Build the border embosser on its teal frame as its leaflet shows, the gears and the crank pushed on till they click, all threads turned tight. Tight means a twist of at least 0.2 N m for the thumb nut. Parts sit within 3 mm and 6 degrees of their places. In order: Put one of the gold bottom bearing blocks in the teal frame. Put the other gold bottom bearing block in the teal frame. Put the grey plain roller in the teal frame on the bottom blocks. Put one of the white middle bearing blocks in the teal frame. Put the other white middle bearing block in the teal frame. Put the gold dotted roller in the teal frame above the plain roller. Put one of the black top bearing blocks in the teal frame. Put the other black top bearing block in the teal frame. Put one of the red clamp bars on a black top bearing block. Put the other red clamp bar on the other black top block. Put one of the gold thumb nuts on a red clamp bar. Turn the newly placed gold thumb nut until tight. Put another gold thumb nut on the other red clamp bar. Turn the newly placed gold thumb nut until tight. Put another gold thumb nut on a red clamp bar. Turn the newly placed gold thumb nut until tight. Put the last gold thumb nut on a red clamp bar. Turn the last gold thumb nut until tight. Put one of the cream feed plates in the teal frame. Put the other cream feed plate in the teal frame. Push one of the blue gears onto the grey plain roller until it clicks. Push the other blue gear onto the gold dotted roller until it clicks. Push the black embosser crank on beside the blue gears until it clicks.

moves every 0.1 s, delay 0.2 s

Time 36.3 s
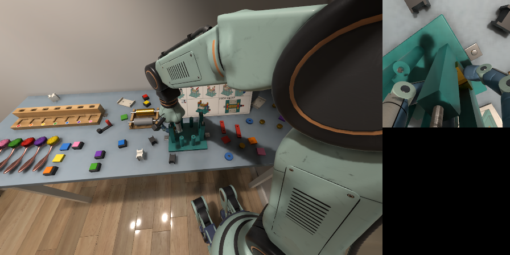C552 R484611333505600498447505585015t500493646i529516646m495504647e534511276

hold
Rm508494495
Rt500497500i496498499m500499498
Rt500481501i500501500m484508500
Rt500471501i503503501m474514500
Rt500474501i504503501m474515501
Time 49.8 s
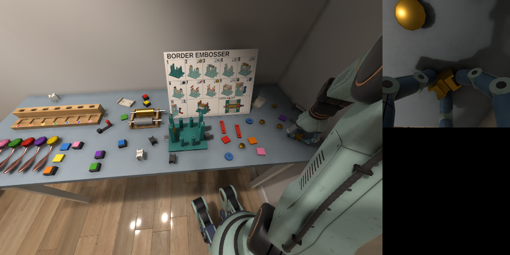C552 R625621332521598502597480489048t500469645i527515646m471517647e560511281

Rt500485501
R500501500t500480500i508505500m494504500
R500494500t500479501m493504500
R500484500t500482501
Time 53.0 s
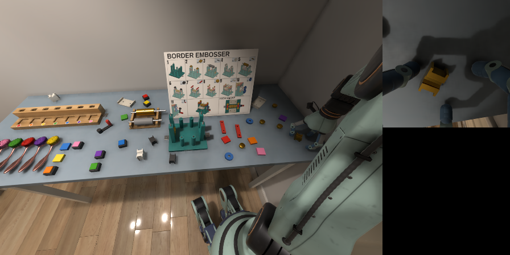C552 R629622330507600495583492445071t500455646i538522647m463521647e567514285

Rm504497500
Rt500500501i496497500m505497500
Rt500500501i495497500m505498500
Ri495497500m505498500
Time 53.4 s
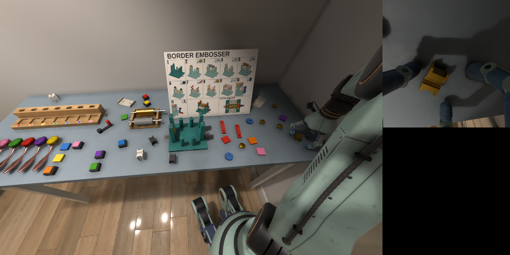C552 R629622330507600496583492445063t500456646i532518647m468518647e567514285

R501506499i495497500m505498500
Ri495497500m505497500
Ri495497500m504497500
Ri495497500m504497500
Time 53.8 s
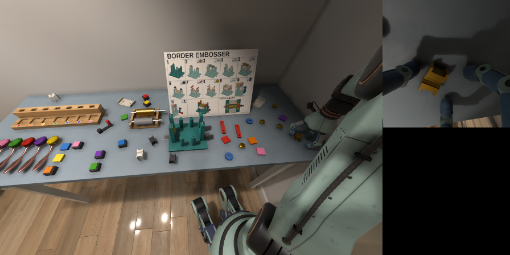C552 R629622330507600496583492445055t500455647i527515647m473516647e567514285

Ri495497500m505497500
Ri495497500m505497500
Ri495497500m505497500
Ri495497500m505497500
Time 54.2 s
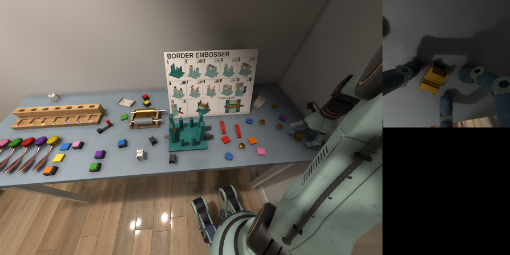C552 R629622330507600496583492445046t500455647i521512647m479512647e567514285

Ri495497500m505497500
Ri495497500m505497500
Ri495497500m505497500
Ri495497500m505497500
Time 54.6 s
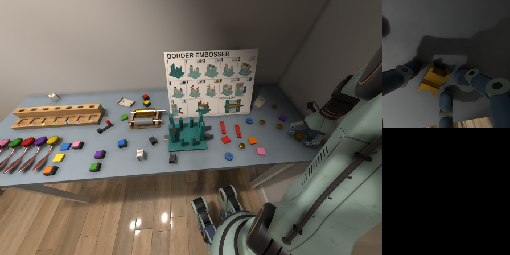C552 R629622330507600496583492445038t500455647i516509647m484509647e567514285

Ri495497500m505497500
Ri495497499m505497499
Ri494497499m505497499
Ri495497500m505497500
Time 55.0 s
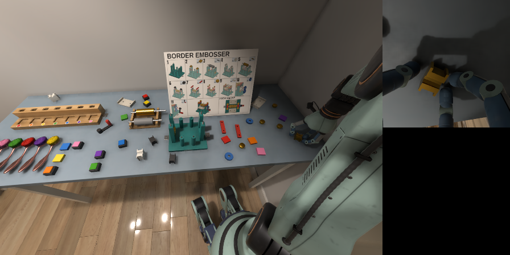C552 R629622330507600496583492445030t500455647i510506647m489506647e567514285

Ri496498500m504498500
Ri496498500m504498500
Rt500504499i495498497m504498497
Rt500505500i495497497m505498497
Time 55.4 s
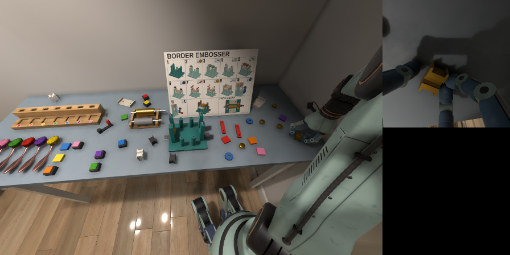C552 R629622330507600496583492445023t500455646i506502647m493503647e567514285

Rt500505500i495498497m505498497
hold
hold
hold
hold
hold
Rm504499498
hold
hold
Ri496499498
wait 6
Ri497499498
Rm503499498
hold
hold
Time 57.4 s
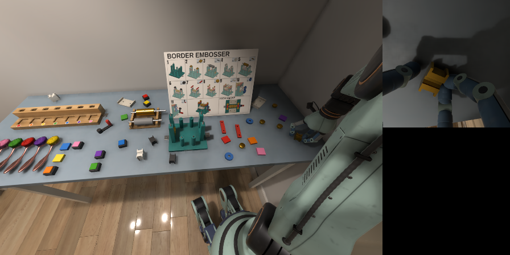C552 R629622330507600496583492445022t500456646i506501646m493502646e567514285

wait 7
R501504499
hold
hold
R502504498501500503500
R502504498504500507500
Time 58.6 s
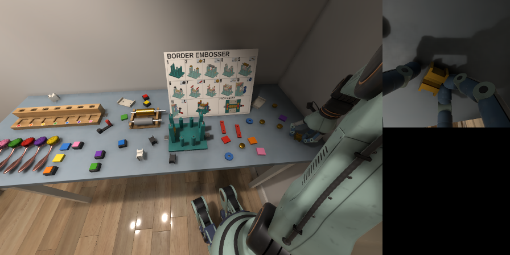C552 R629622330507600495583492445022t500456646i506501646m493502646e567514285

R501502499504500505500
R498499501t500502500
Ri496499498m504499498
Rt500501500i495499498m505499498
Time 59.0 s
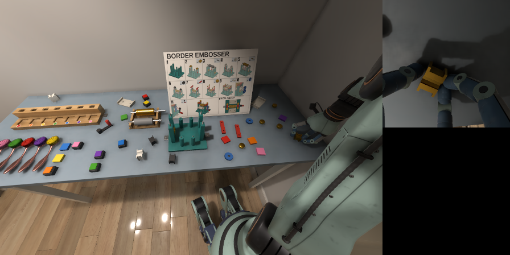C552 R628622329500600500583500444019t500460646i506501646m493501646e569514284

Rt500504501i499501501m503501501
Ri498501501
Rt500505500i498501500
Rt500502499i496500498m503500498
Rt500504498i492497495m508497495
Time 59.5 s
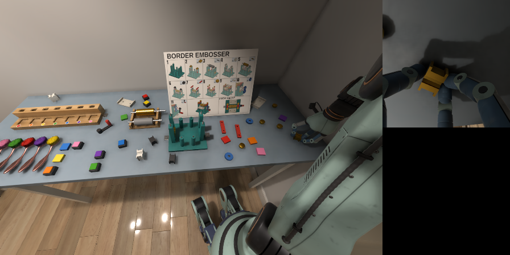C552 R628622330500600500583500444017t500464647i507502648m493503648e568514284

R500499500t500506498i490496494m510495494
Ri490496494
R500497500
R500494500t500505499i490496495m510496495
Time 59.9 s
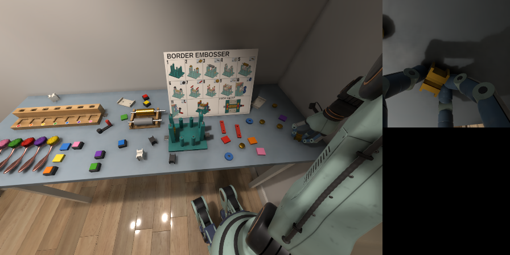C552 R628622330500600500583500444015t500466646i506502647m494502647e568514284

R500486500
R500478500
R500469500i489496494
R500462500t500506499
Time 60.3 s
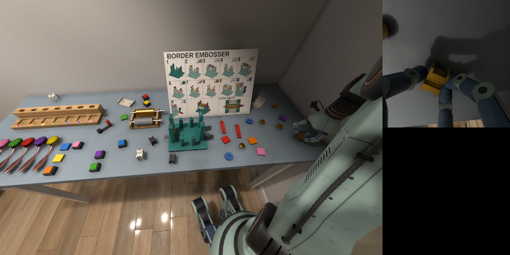C552 R628616330500600500583500444015t500466646i506502647m494502647e566513282

R500455500
R499448500i489495494
R493446501499499500500m511495494
R485451503499497500500
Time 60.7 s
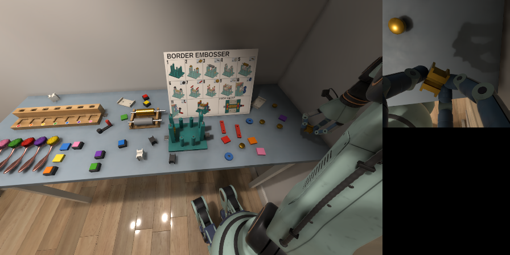C552 R628597330500600500583500444014t500466646i506502647m494502647e562510277

R469465507500495501500
R456481510500493501500
R449492512499492500500
R446498512499491500500
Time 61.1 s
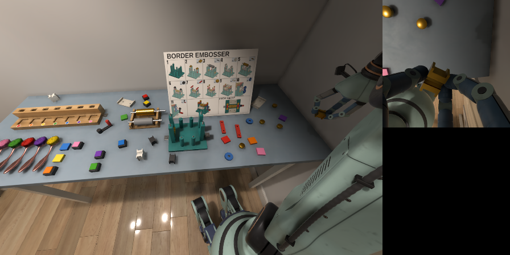C552 R618581332500600500586500449014t500466647i506501647m494502647e553507272

R446500512500491501500
R446500512501491501500
R447500511500491501500
R445501510500491501500
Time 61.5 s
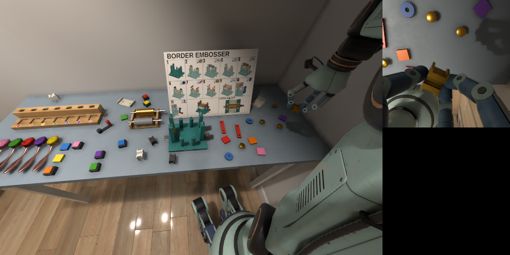C552 R595580337501600499592499461014t500466647i506501647m494502647e546506264

R445501507500491501500
R446500503500491501500
R445500499500491501500
R445501496500491501500
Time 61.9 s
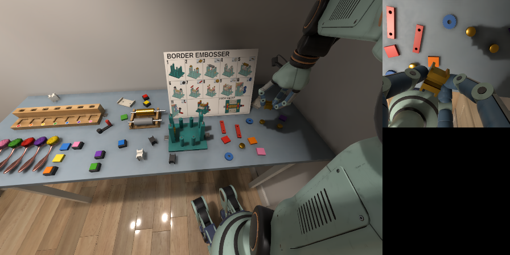C552 R568580341502600499597498476014t500466647i506501647m494502647e544505258

R445501494501491501500
R445500494500491501500
R445500494500491501500
R445501494500491501500
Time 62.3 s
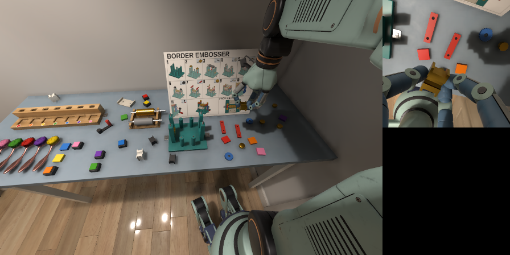C552 R547580339502600500599498488014t500466647i506501647m494502647e546504253

R447503494500491502500
R452506495499492502500
R465512497499495501500
R478517498500497501500
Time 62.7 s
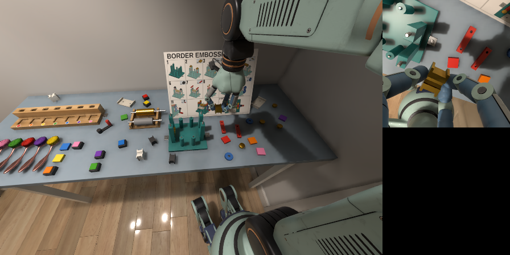C552 R522581336502600499600498502014t500466647i506501647m494502647e549504255

R489518499
R496516499500499501500
R499509500
hold
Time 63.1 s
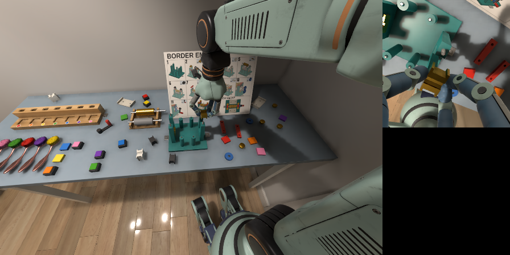C552 R515588335502600499600498505014t500466647i506501647m494502647e548504258

hold
R500502502
R499504503499500501500
R499504503
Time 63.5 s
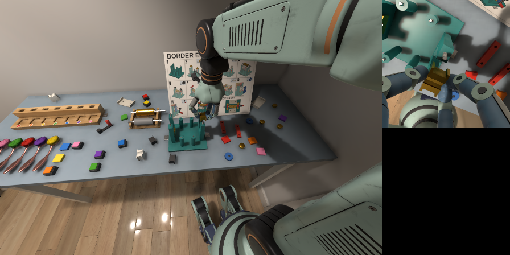C552 R515590336501600499600499505014t500466647i506501647m494502647e548504258

R500502502499499500500
hold
R500500500
hold
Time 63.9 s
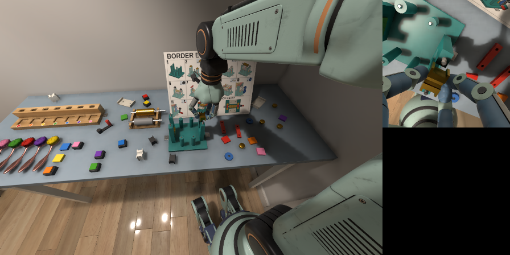C552 R515591336501600498600499506014t500466647i506501647m494502647e547505260

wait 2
R500501500
R500502500
R500503500
R500503500
R500503500
R500503500
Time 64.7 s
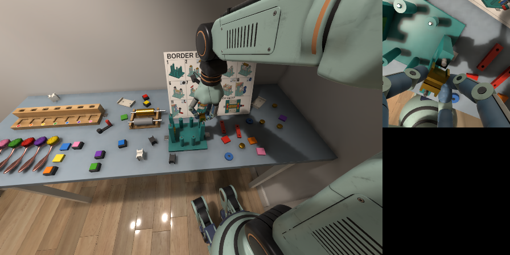C552 R515592336501600498600499506014t500466647i506501647m494502647e547505260

hold
hold
hold
R499506500
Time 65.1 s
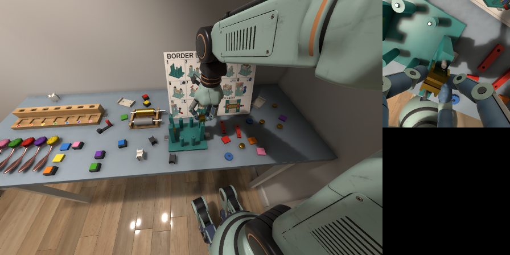C552 R515593336501600498600499506014t500466647i506501647m494502647e547505260

R499513500
R500519500t500506498
R500522500
R500523500
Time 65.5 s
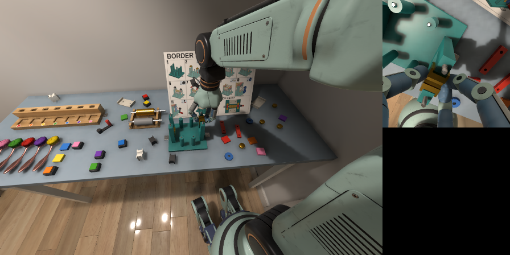C552 R515599336501600498600499506014t500466646i506501647m494502647e546505262

R500522500
R500519500
R500514500
R500509500
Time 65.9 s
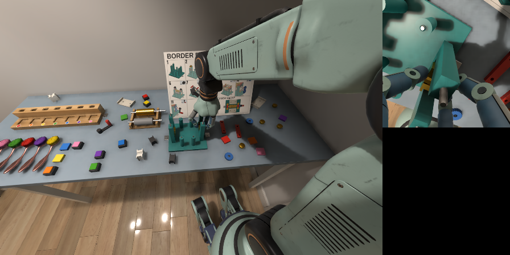C552 R515608336501600498600499506014t500466646i505501647m494502647e545506265

R500507500
R500506500
R500504500
hold
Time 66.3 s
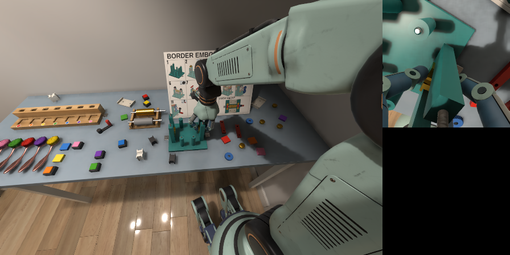C552 R515611336501600498600499506014t500466646i506501647m494502647e544506267

hold
R500500500
hold
Rt500504499i492497496m508497496
Rt500501500i497499499m503499499
Rt500499500i501501500m499501500
Rt500497500i503501500m497501500
Rt500495500i504502500m496502500
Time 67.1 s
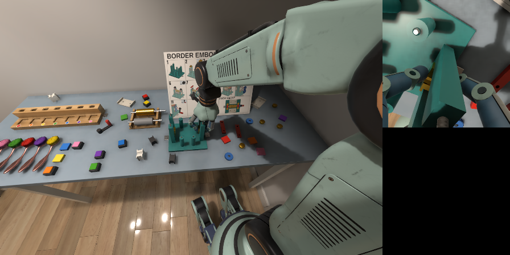C552 R515611336501600498600499506016t500465647i506502648m493502648e544506267

Rt500483500i522514499m477514499
Rt500486500i526516499m475516499
Rt500493500i522514499
Rt500503500
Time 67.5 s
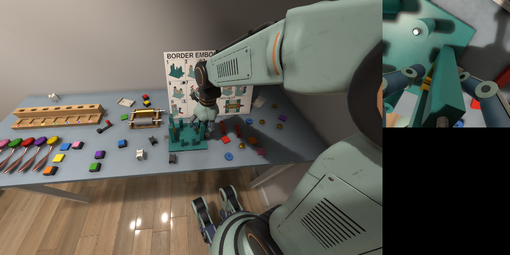C552 R515612336501600498600499506049t500452647i522512647m478512647e544506267

Rt500508500
Rt500509500i501501500
Rt500507500
hold
